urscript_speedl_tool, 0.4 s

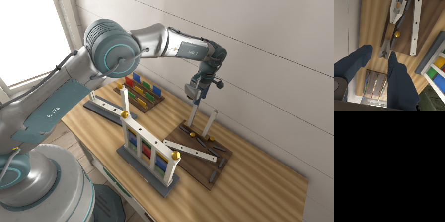R 204 522 563, 0 100 1, -64 1 -77, 42. Base. Camera 1500, 8 73 68, 99 -11 0

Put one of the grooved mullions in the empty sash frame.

speedl(in_tool([0.000, -0.002, 0.094, 0.00, 0.00, 0.00]), a=5)
rq_move(135)
set_base([0.000, 0.000, 0.000])
